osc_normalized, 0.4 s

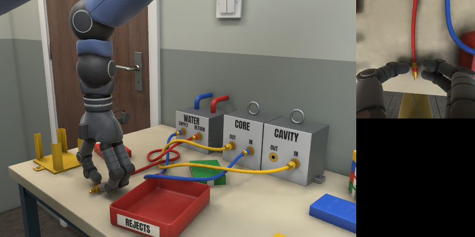R 500 -46 11, 0 0 -100, -13 -99 0, 26, tips 0 -25 159, 15 23 160, -15 24 160. Camera -4 -586 362, 80 54 -26, 56 -83 0

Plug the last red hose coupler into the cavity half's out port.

[0.003, -0.001, -0.073, 0.000, 0.000, 0.000, 0.66, 0.000, 0.000, 0.000, 0.000, 0.000, 0.000, 0.000, 0.000, 0.000]
